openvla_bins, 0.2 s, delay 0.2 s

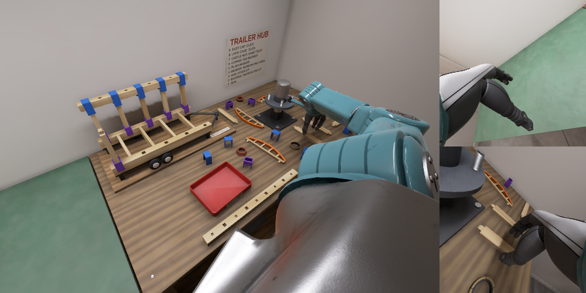R 382 -74 827, 0 73 68, 82 -39 42, 52, tips 15 13 124, 21 80 125, 4 80 125. L -562 332 117, 0 73 69, 81 40 -42, 96, tips 15 12 123, 21 -106 124, 4 -106 125. Base. Head -54 44. Camera 563, 0 -72 -69

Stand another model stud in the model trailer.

128 129 130 128 128 128 135 128 130 128 128 128 128 128 127 128 128 128 128 128 128 128 255 128 128 128 128 128 128 128 128 128 128 128 128 128 128
